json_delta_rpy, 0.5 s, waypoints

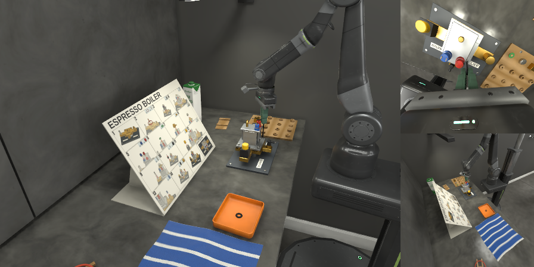R 420 -54 154, -1 0 -100, 63 -78 0, 4. Base. Camera 86 998 664, 47 -75 -46, -86 -51 -4

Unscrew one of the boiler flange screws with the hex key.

{"arm": {"position": {"x": 0.2, "y": -0.5, "z": 5.1}, "rotation": {"roll": -0.3, "pitch": -0.1, "yaw": -44.6}, "grip": 0.00}, "base": {"forward": -0.2, "left": -0.1, "turn_left": 0.0}}
